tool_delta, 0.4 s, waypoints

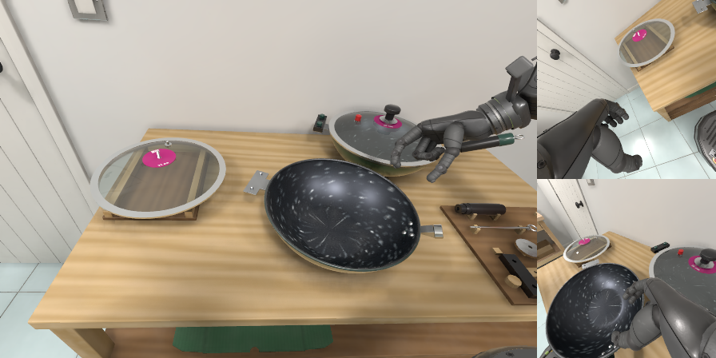R 302 291 409, -47 75 -46, -50 20 84, 59, tips 15 10 125, 24 84 125, 6 84 125, -10 40 66, -21 39 60. L -389 259 108, 5 96 -26, 16 -26 -95, 67, tips 15 -6 124, 21 -88 126, 4 -87 125, -12 -88 122, -27 -87 110. Base. Head -30 33. Camera 461, 4 64 77, 100 -6 0

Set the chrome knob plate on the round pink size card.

R375400470485464491499t500500500i500500500m500500500r500500500l501500500 L500501500500500500499t500499500i500499500m500500500l499497498 B500500500
